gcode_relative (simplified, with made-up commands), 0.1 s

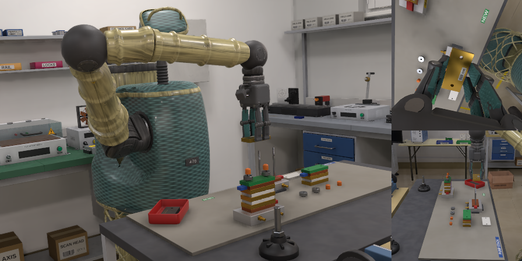R 536 -10 190, -1 0 -100, -100 7 1, 40. Camera 1483 -972 410, -78 61 -15, 62 78 -6

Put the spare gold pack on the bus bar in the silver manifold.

G91 G1 X1.3 Y8.0 Z-6.0 A0.0 B0.0 C0.0 S30.1
